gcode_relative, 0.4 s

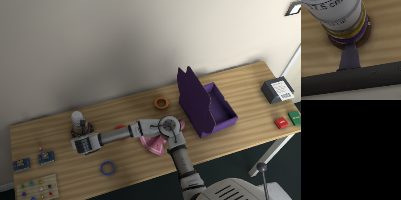R 771 373 37, 57 5 -82, 8 -100 0, 0. Base. Camera 77 261 1359, 52 -17 -84, -28 -96 2

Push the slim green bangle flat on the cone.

G91 G1 X1.6 Y-0.1 Z-8.5 A0.0 B0.0 C0.0 S0.4
